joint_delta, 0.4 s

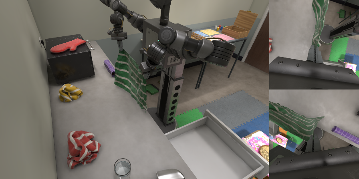R joints 128 18 -93 122 -63 31 166, 383 -40 1229, 0 21 -98, 62 -77 -17, 2. L joints 151 67 -126 121 -75 45 -121, 384 361 1229, 0 -42 -91, -100 0 1, 2. Torso joints 807. Camera 766 1016 1739, -33 -70 -63, -90 43 0

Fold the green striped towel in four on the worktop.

R458494471492502450473498 L456496467492550454488498 T501
